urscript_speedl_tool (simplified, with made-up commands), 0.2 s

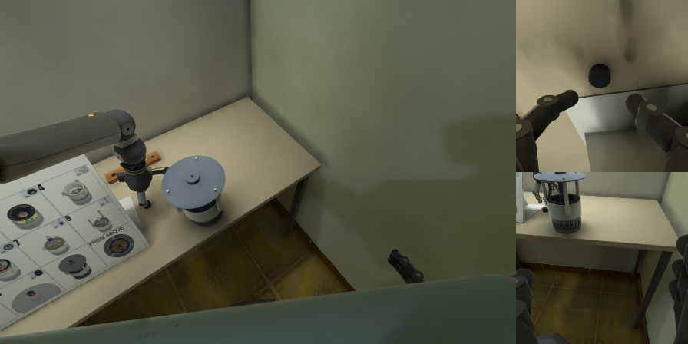R 261 549 86, -64 23 73, 73 -10 67, 126, tips 0 -75 145, 23 74 147, 0 74 147, -23 74 147. L -394 701 391, -22 97 -5, 30 2 -95, 44, tips 0 32 145, 23 -102 129, 0 -30 147, -23 -102 129. Base. Camera 776, 0 82 57, 100 0 0

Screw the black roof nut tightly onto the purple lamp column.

right: speedl(in_tool([0.000, 0.000, 0.000, 0.00, 0.00, 0.00]), a=5)
right: rq_move(0)
right: set_thumb([0.000, 0.000, 0.000])
right: set_index([0.000, 0.000, 0.000])
right: set_middle([0.000, 0.000, 0.000])
right: set_ring([0.000, 0.000, 0.000])
left: speedl(in_tool([0.002, 0.003, -0.001, 0.00, 0.00, 0.00]), a=5)
left: rq_move(166)
left: set_thumb([0.000, 0.000, 0.000])
left: set_index([0.000, 0.000, 0.000])
left: set_middle([0.000, 0.000, 0.000])
left: set_ring([0.000, 0.000, 0.000])
set_base([0.000, 0.000, 0.00])
